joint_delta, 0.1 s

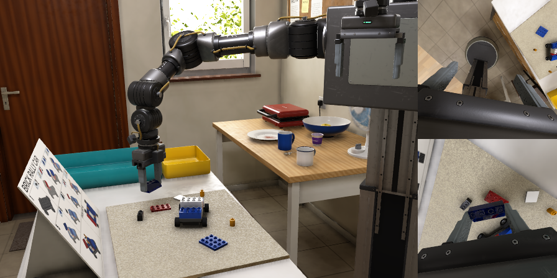R joints 83 77 -114 85 -59 1 4, 386 -627 103, 0 0 -100, -100 -9 0, 62. L joints 139 0 -96 120 -56 38 -141, 316 -15 465, 0 0 -100, 0 -100 0, 110. Torso joints 898. Base. Camera 1257 219 560, -79 -56 -25, -57 82 -3

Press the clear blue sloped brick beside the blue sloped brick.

R519513501564481476335490 L500500500500500499500500 B500500500
